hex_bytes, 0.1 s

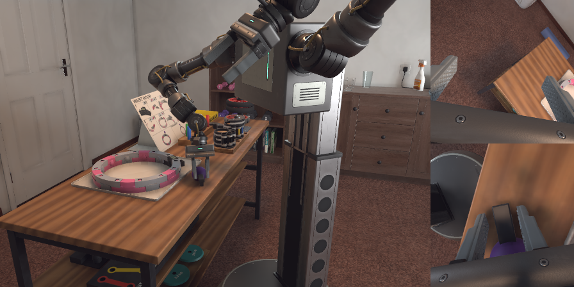R -56 554 1287, 7 93 -36, -98 0 -19, 38. L 8 75 741, -74 66 -11, -33 -21 92, 110. Base. Camera 597, 0 31 95, 100 0 0

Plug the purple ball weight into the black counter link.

800800800800800800A77800800800800800800000800800800
